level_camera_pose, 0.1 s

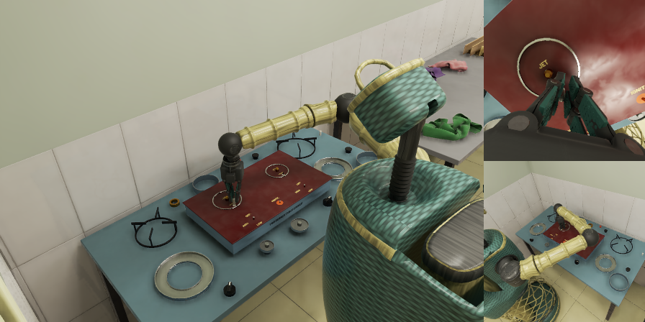R -83 965 1207, 0 100 0, 99 0 -15, 11. Base. Camera 1080, -3 56 83, 100 6 0
R479741552500600500599500485011 B500500500

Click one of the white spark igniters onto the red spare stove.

R479743552500600500599500485000
